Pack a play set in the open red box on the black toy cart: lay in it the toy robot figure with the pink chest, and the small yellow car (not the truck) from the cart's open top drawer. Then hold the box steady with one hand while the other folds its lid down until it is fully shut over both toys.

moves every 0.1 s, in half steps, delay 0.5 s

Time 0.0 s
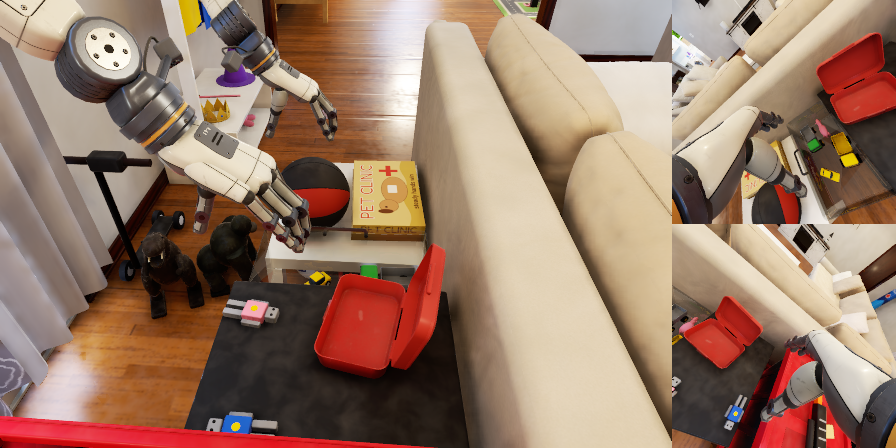C540 R472584350500600500600500492096t515488623i521606624m504606625r487607622l472604602e404486347 L481605446501600500400501509096t515512623i521394624m504394625r487393622l472396602e430542511

hold
R500502500 L500502500
R500510500e500510500 L500510500e500510500
R500520500e500520500 L500520500e500522500
R500530500e500530500 L500530500e500532500
R502538499e500538500 L500538500e500538500
R500548500e501548502 L500546500e499542498
R500552500e501552502 L499550498e499542496
R500550500e501550502 L500550500e499542498
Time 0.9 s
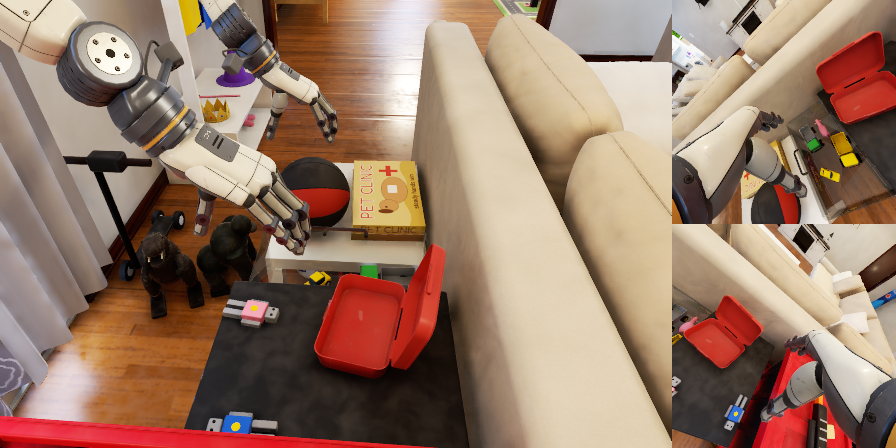C540 R472586350500600500600500492096t515488623i521606624m504606625r487607622l472604602e404488347 L481607446501600500400501509096t515512623i521394624m504394625r487393622l472396602e429544511

R502542499e500544500 L500542500e500540500
R500542500e500542500 L500542500e500540500
R500538500e500540500 L500538500e501540502
R500538500e500540500 L500538500e500540500
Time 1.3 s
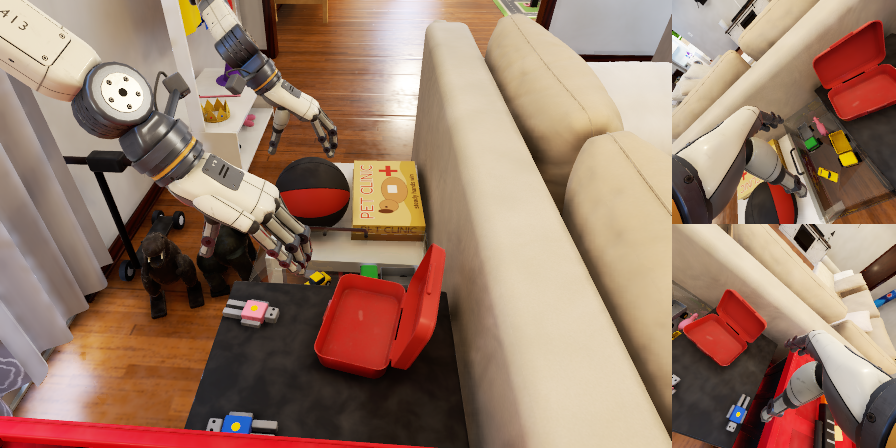C540 R472595350499600500600501492096t515488623i521606624m504606625r487607622l472604602e404495347 L482616446501600500400501509096t515512623i521394624m504394625r487393622l472396602e429551511

R500540500e500540500 L500538500e500540500
R502540499e500540500 L500540500e500540500
R500540500e500540500 L500540500e500540500
R500538500e500538500 L500538500e500540500
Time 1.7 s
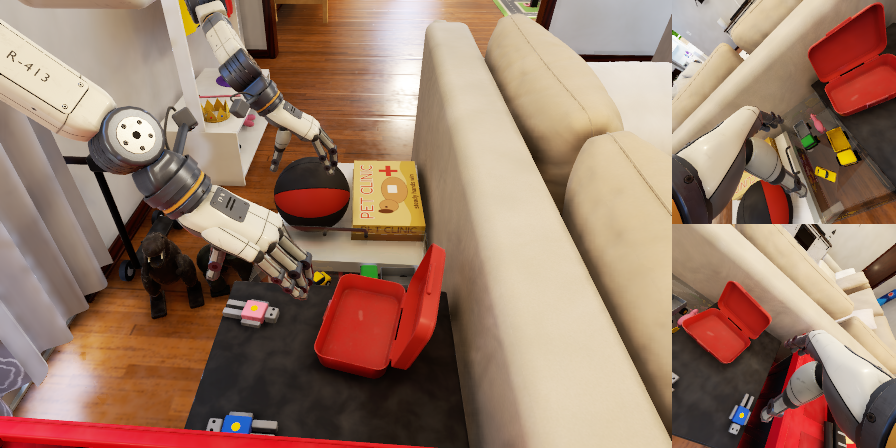C540 R473605350500600500600500492096t515488623i521606624m504606625r487607622l472604602e404507347 L481626446501600500400501509096t515512623i521394624m504394625r487393622l472396602e429562510

R500540500e500538500 L500538500e500540500
R500542500e500542500 L500542500e500540500
R500538500e500538500 L500540500e500540500
R500538500e500538500 L500538500e500540500
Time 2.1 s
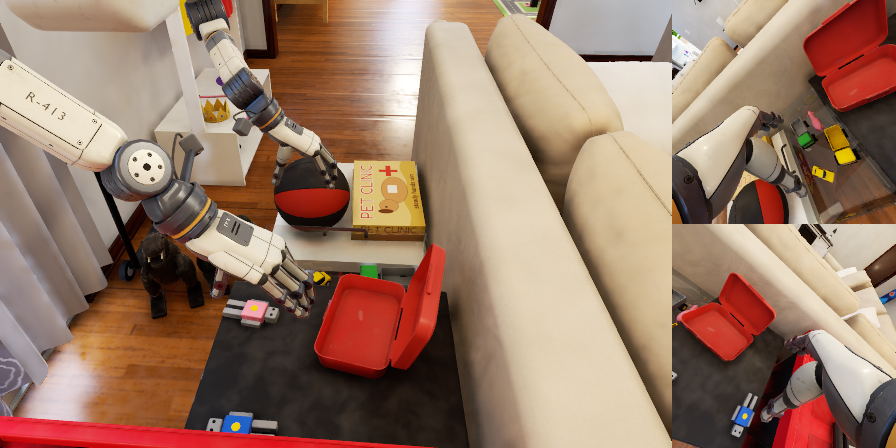C540 R473613350500600500600500492096t515488623i521606624m504606625r487607622l472604602e404514347 L481634446501600500400501509096t515512623i521394624m504394625r487393622l472396602e429569510

R500540500e500540500 L500540500e500540500
R500540500e500540500 L500540500e500540500
R500542500e500542500 L500540500e500540500
R500538500e500538500 L500538500e500540500
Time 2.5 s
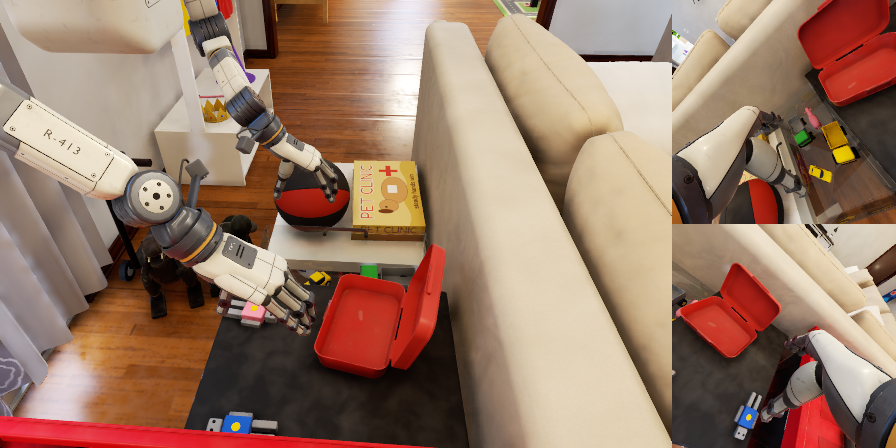C540 R472623350500600500600500492096t515488623i521606624m504606625r487607622l472604602e404525347 L481644446501600500400501509096t515512623i521394624m504394625r487393622l472396602e429580510

R500538500e500540500 L500540500e500540500
R500536500e500536500 L500536500e501540502
R500530500e501530497 L500530500e501540504
R500520500e501518497 L500520500e501530504
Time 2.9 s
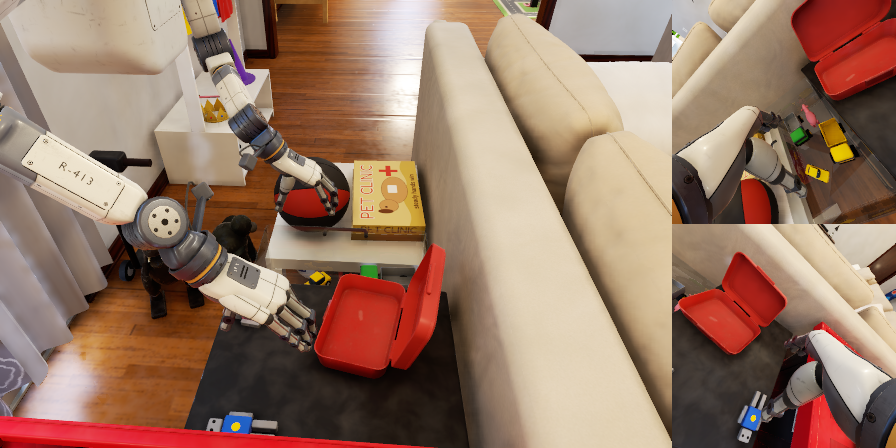C540 R472632350500600500600500492096t515488623i521606624m504606625r487607622l472604602e404534347 L481653446501600500400501509096t515512623i521394624m504394625r487393622l472396602e429588510

R500510500 Le501516502
L500502500
hold
hold
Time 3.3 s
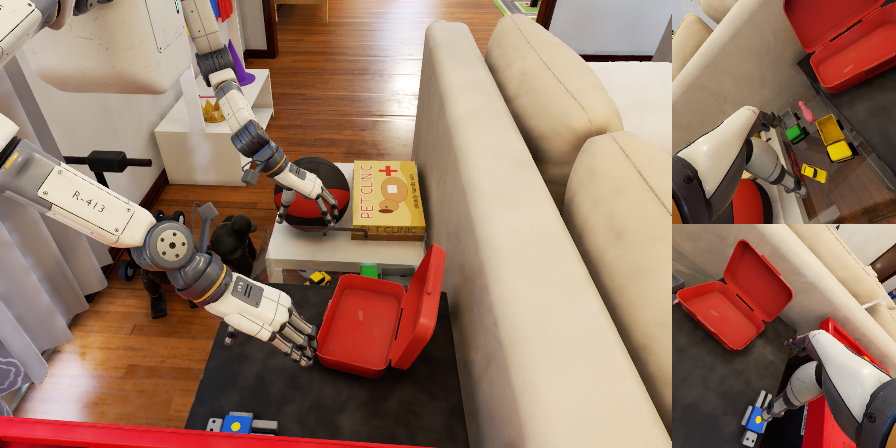C540 R472639350500600500600500492096t515488623i521606624m504606625r487607622l472604602e403540347 L481660446501600500400501509096t515512623i521394624m504394625r487393622l472396602e429595510

hold
R492506521497482499500t500502501i500498501m500498500r500498500l500498501 L511482513498500501500
R482512543495464497500t500505501i500495501m500495500r500495500l500497502 L524460530496500501500
R477514555494454495500t500504501 L535440546494500500500
R476516558494450495500t500507501i500494501m500495500r500495500 L544426553492500500500
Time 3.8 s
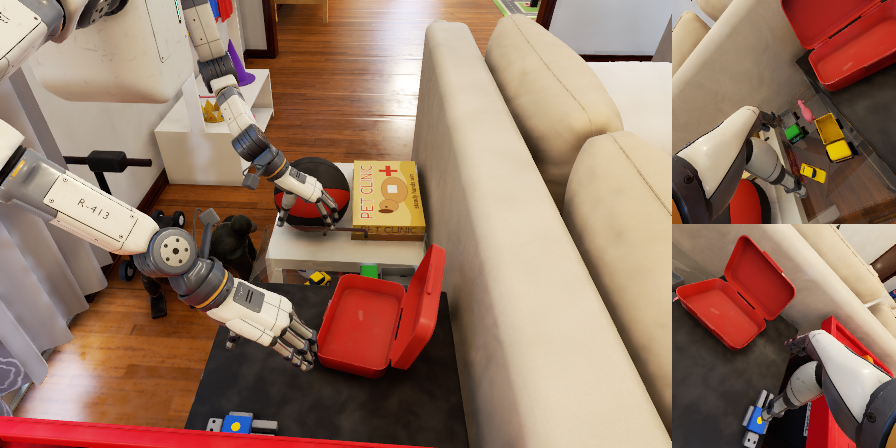C540 R473641350500600500600500492096t515488623i521606624m504606625r487607622l472604602e404543346 L481662446501600500400501509096t515512623i521394624m504394625r487393622l472396602e430599511

R474516558494450495500i500495500m500495500r500495500l500497502 L548420558492500500500
R475516562494448495500t500503500i500498500m500499500l500496502 L549416562492500500500e530472564
R474516563494448495500t500507501i500497500m500498500r500497500 L547416563492500500500e532466563
R474514558494448494500t500499500i500501500 L548418560492500500500
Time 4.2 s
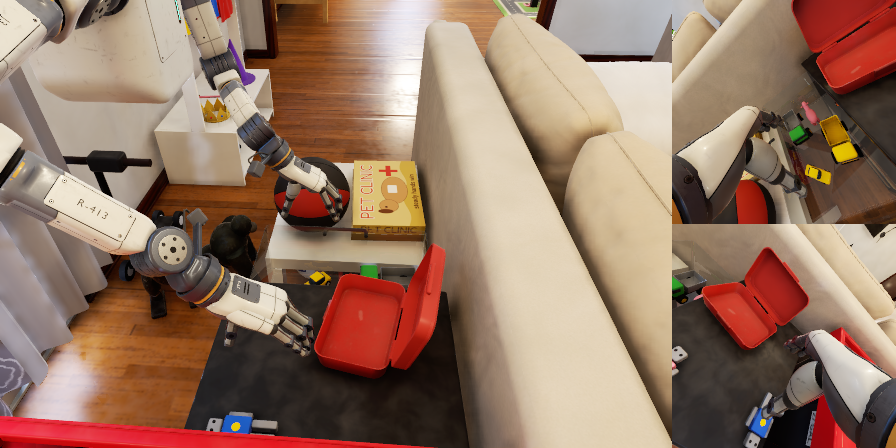C540 R469643358502600497599499515094t515492624i521601625m504602625r488602622l472602604e402544347 L486654452501600497400501509096t515512623i521394624m504394625r487393622l472396602e431598518

R474516558494448495500t500507501i500496501m500497500 L548420558492500502500
R475516560494448495500t500497499i500501500m500499500 L548416560492500502500
R477516560494448495500t500505500i500497500m500499500 L549416562490500501500
R472520559494450495500t500509500i500495500m500497500 L546420561490500501500
